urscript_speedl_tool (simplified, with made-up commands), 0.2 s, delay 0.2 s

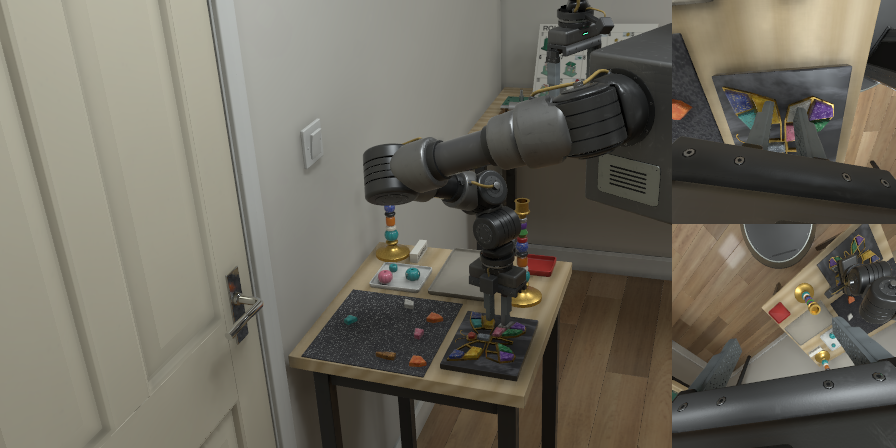R 433 504 1648, 0 100 0, -78 0 -63, 110. L 254 955 1521, 0 100 0, 76 0 -65, 26. Camera 989, -4 42 91, 100 9 0

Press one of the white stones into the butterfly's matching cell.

right: speedl(in_tool([0.000, 0.000, 0.000, 0.00, 0.00, 0.00]), a=5)
right: rq_move(0)
left: speedl(in_tool([0.000, 0.000, -0.035, -0.01, 0.00, 0.00]), a=5)
left: rq_move(150)
